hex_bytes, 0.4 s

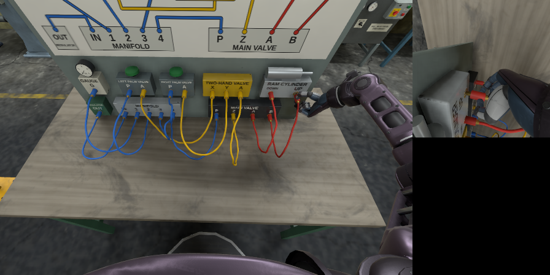R 311 459 469, -78 23 59, 17 97 -16, 3, tips 12 27 90, 15 48 93, 5 38 52, -9 35 47, -18 35 43. Base. Head 2 56. Camera 1445, 0 83 56, 100 0 0

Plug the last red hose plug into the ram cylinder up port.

8747E88417C97FE857FFF800800800800800800800800800800800800800800800800800800800800
